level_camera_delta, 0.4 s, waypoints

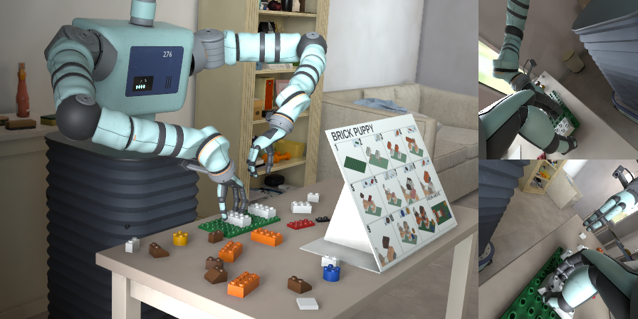R 1 442 1396, 3 100 -2, 62 0 79, 25, tips 13 18 104, 17 56 105, 3 56 105. L 73 365 1525, 0 100 0, 69 0 72, 42, tips 13 -12 105, 18 -67 106, 4 -67 106. Base. Camera 467, 1 22 98, 100 -5 0

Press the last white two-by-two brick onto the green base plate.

R500499500500500500488t500499500i499501500m500501501 L500500500500500500500t500500500i500500500m500500500 B500500500
